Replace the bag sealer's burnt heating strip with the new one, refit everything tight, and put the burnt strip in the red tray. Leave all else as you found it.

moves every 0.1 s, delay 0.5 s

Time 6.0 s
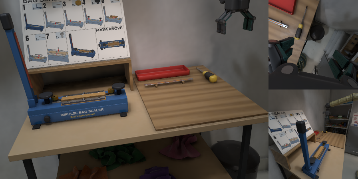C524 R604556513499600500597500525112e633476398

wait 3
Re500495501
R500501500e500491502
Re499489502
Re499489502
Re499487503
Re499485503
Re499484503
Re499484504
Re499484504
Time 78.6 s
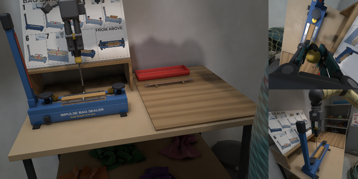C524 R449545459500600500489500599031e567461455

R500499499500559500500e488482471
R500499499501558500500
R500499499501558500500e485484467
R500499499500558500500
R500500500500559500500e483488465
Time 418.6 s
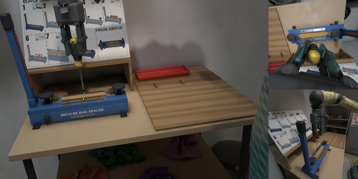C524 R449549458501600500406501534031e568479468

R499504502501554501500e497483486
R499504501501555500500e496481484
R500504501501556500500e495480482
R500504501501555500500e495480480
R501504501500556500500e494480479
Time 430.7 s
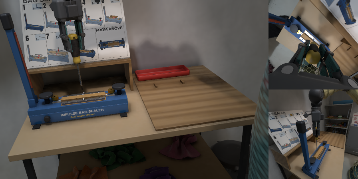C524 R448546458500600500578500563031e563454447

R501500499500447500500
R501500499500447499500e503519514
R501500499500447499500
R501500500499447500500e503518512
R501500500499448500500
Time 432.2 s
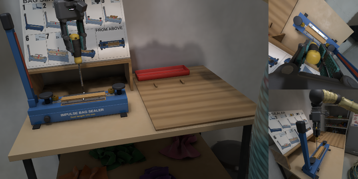C524 R450546458501600500419501442031e569483470

R500499499500499500500e499504501
Re499503501
hold
R500500500
R500501500
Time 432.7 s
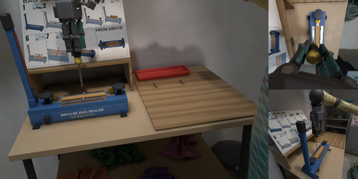C524 R450546459500600500485500401031e569491474

R501504500
R502507501
R501506501
R500505500500501500500
R500505499501505500500
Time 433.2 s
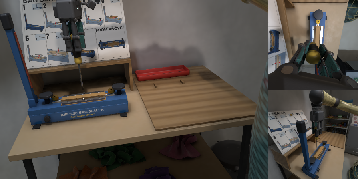C524 R450546459500600500486500401031e569492474

R500505499501515500500
R500504500501531500500e500496498
R500504500500544500500e500494497
R499504500500550500500e500490496
R499504499501551500500e499489495
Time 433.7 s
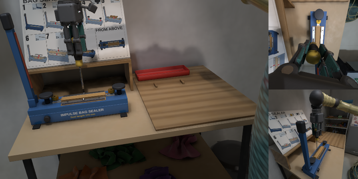C524 R450549459500600500486500401031e569493475

R499504499501552500500e499488494
R499504499501553500500e498487493
R499504499501553500500e498486492
R498504499501553500500e498486492
R497504499501553500500e497485491
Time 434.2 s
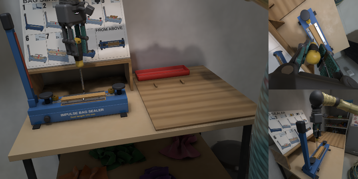C524 R450550459500600499430499428031e570489473

R497504500500553500500e496485490
R497505500500553501500e497485490
R498505500501553501500e498485490
R498505501501553501500e497484489
R498505501501553501500e497483488
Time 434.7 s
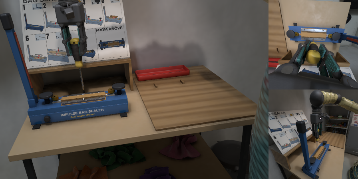C524 R450550458500600500402500520031e569482470

R498505501501553500500e496483487
R499505501501554501500e496483486
R499505501501555501500e496482484
R500505501501556501500e495481483
R500505501500556500500e494480482
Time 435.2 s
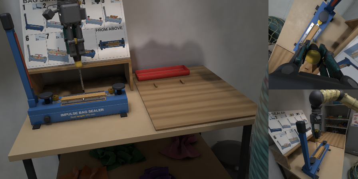C524 R449550458500600499464501593031e567473464

R500504501500555500500e493480480
R501504500500557500500e493480478
R501504499501548500500e494484480
R500504499501526500500e496492489
Re498498497
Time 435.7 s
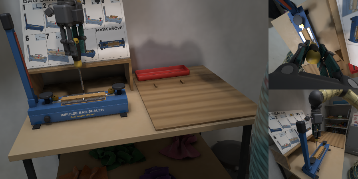C524 R448550459500600500562500578031e565463455

hold
hold
hold
R500504500500516500500
R501504500500531501500
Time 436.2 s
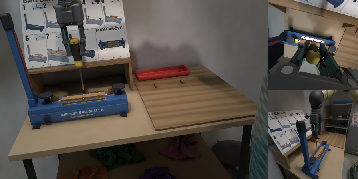C524 R449550459500600501600500506031e563454446

R502504500501537501500e494487483
R501504499501535500500e494489484
R500504500500523500500e494494488
hold
hold
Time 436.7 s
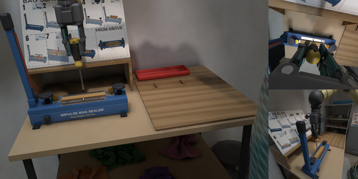C524 R449550460500600500600500497031e562453445

hold
R500503500500501500500
R500502500500500500500
R500499500500496500500
R500494500500492500500
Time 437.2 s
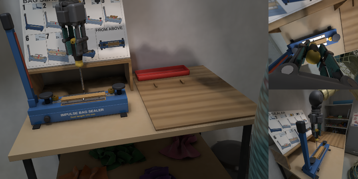C524 R450550460500600500589500454031e560449438

R501485500500489500500
R503477500500487500500
R512477502500488500500e517495506
R523481506500490499500e526493509
R537486511500493500500e537490511
R549492514500496500500e546490512
